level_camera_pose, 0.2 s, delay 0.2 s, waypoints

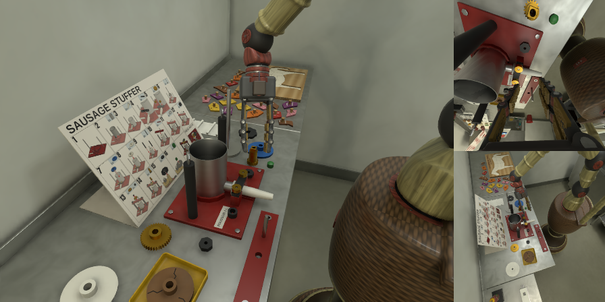R 88 403 597, 1 86 -51, 100 0 2, 46. Camera 560, 1 58 81, 100 -2 0
R522601399501586449600500502046

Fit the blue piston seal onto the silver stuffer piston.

R528604425502586450600499502046
